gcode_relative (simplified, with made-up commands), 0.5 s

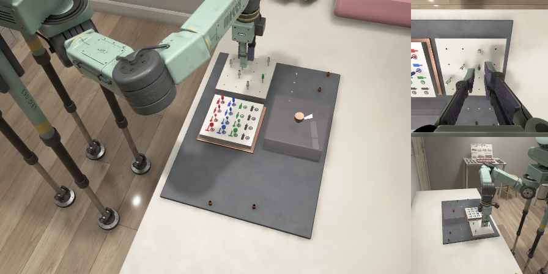R 604 206 852, 0 -1 -100, -9 100 -1, 18. Base. Camera 856 -524 1628, -27 48 -83, 92 40 -6

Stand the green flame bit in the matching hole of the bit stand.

G91 G1 X0.4 Y0.2 Z-9.1
